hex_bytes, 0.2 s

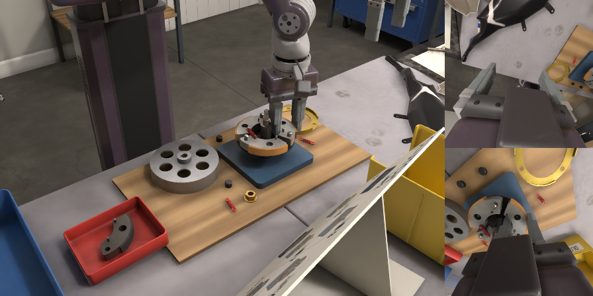R 117 520 759, 0 100 -1, 95 0 30, 34. L 346 404 961, 1 100 0, -73 1 -68, 94. Base. Camera 596, -1 60 80, 100 2 0

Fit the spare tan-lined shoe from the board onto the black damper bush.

7FB80980C800800800FBE800800800800800800000800800800
